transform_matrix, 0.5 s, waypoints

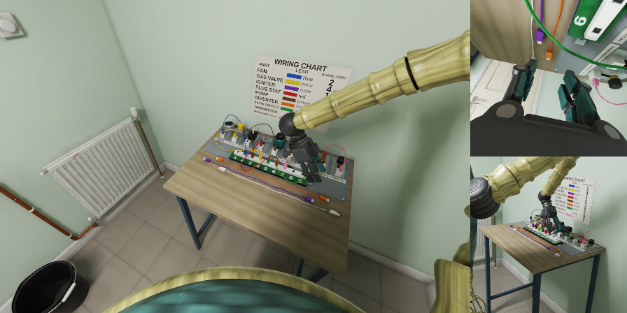R 622 -305 129, -30 -54 -79, 86 -51 2, 51. Base. Camera 132 2 685, 72 2 -69, 3 -100 0
matrix: 0.415 0.859 -0.300 0.622 0.672 -0.512 -0.536 -0.305 -0.613 0.021 -0.789 0.129; gripper: 0.051
base: 0.000 0.000 0.000

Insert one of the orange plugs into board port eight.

matrix: 0.276 0.906 -0.321 0.600 0.609 -0.423 -0.671 -0.338 -0.743 -0.010 -0.669 0.074
